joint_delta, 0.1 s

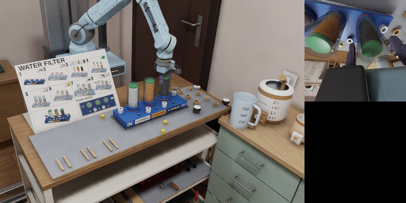R joints -37 44 -29 95 12 57 140, 577 172 962, -1 0 -100, -37 93 0, 72. Torso joints 566. Base. Camera 1547 -616 1584, -69 52 -51, 58 81 5

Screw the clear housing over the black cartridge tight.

R551503577461429506290500
